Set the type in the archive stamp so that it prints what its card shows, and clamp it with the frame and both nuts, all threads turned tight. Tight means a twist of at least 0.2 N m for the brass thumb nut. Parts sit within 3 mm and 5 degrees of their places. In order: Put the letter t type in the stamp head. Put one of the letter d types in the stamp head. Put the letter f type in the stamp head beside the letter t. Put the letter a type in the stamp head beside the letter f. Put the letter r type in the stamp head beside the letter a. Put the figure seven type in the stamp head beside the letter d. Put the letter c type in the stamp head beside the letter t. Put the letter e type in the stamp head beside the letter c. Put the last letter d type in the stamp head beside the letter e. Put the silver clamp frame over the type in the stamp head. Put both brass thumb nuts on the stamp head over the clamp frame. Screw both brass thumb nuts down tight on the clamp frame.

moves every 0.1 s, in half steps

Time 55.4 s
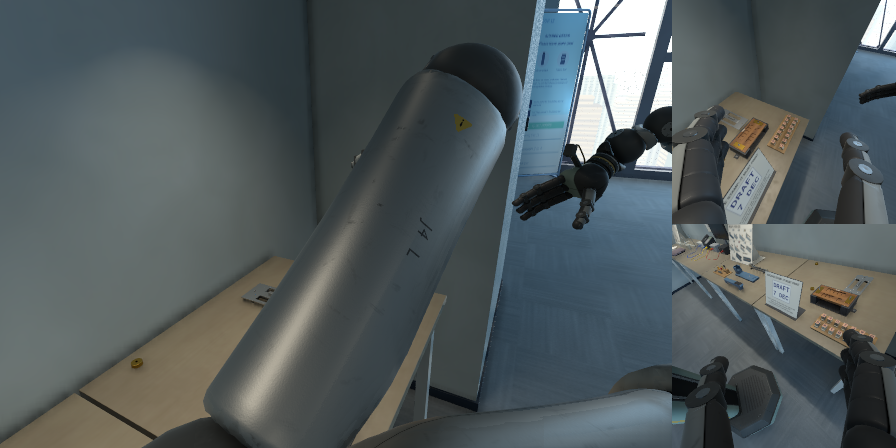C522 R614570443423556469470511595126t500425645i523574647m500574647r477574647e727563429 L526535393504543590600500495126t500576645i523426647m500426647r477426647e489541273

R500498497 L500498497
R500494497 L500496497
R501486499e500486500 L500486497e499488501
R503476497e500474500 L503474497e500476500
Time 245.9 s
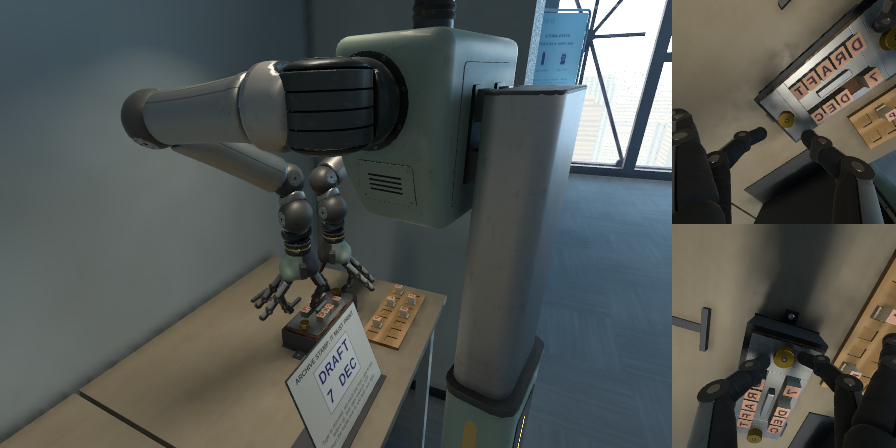C522 R495637483500600499600500502030t500475645i523603629m500523647r477603629e532532537 L475625444499600500595501532039t500529645i523399631m500473647r477404635e424513415

R501494498500386500500 L446432512516484512500
R500496497499386502500 L424440518530470520500r500496497
R498498496499386502500e478468496 L411452521545458527500
R500498497500386500500 L406462524557450531500
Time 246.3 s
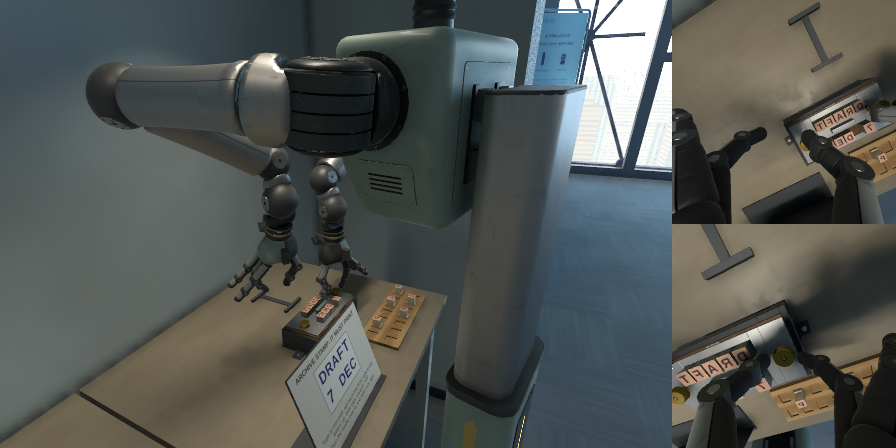C522 R495636483500600500564500577030t500475645i523603629m500523647r477603629e528526536 L458613450481595524583503555039t500529645i523399631m500473647r477401633e418503404

R501498498500386500500 L407470527565448527500r500496496
R502498497500392500500 L412474526567452521500r500496497e474544405
R501498498500420500500 L435482516551466516500e476544412
R501498498500456500500 L464490505528484509500e490522434
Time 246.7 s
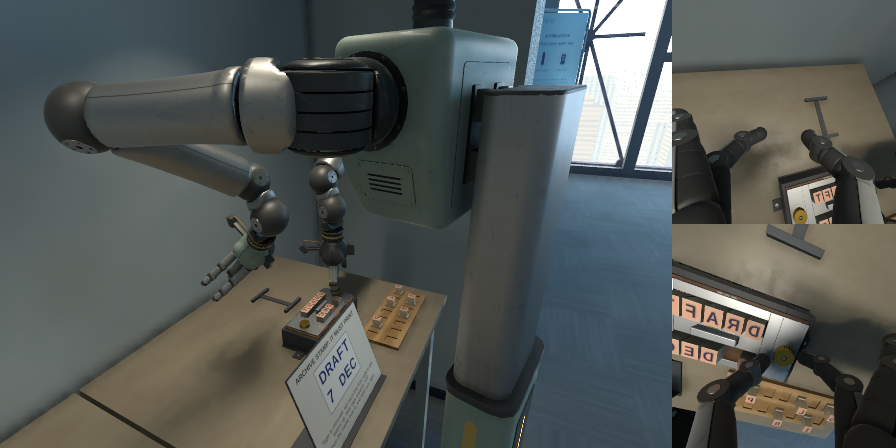C522 R495636482500600500502500600030t500475645i523603629m500523647r477603629e524521534 L441608454458576549564487575039t500529645i523399631m500473647r477398630e413509388

R503500500499472502500 L478494506516492505500e493502457
R504500501499474502500 L481492508515492504500
R503500502500474500500 L484492511516492502500
R503500500500474500500 L482494507516492502500
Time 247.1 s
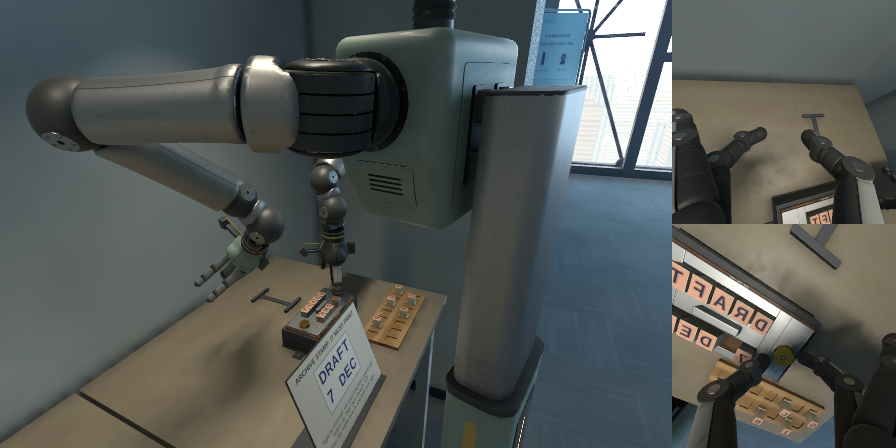C522 R495636482500600500482500598030t500475645i523603629m500523647r477603629e523519534 L436607456453569555560480577039t500529645i523399631m500473647r477398629e412507382

R501498498500474500500 L484494511516494502500e499486502
R501498498500474500500 L483492512516494502500e495526471
R501502498500474500500 L467486507518492503500e496554436
R501504498500472500500 L446480509522490504500e499546444
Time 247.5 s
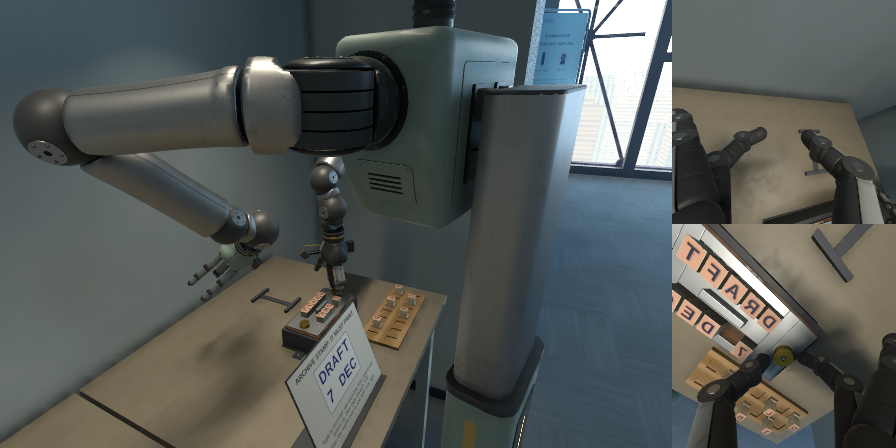C522 R495636482500600500463500593030t500475645i523603629m500523647r477603629e522518533 L429605458448562559556472578039t500529645i523399631m500473647r477398629e412511376

R502504497500478500500 L446480512520492503500e502526461
L459482514e502518454
L477488510e503516457
L493494502
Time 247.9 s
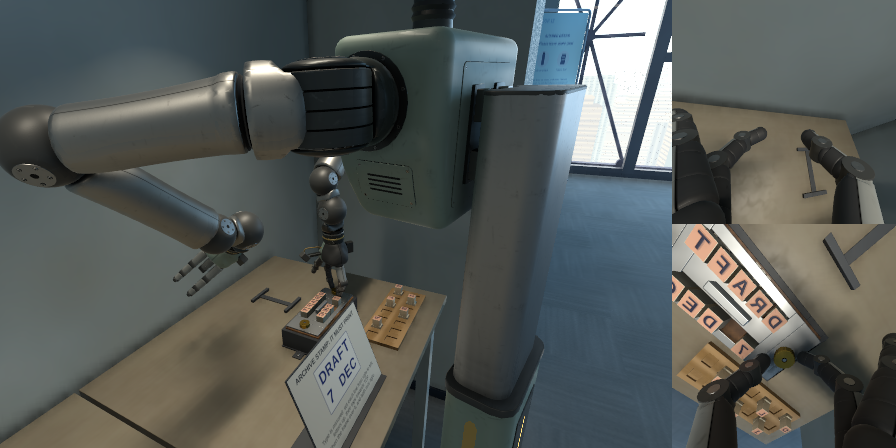C522 R495637482500600500456500590030t500475645i523603629m500523647r477603629e521518533 L421602460446557562554468578039t500529645i523399631m500473647r477397629e412515366

hold
hold
R502500501
hold
hold
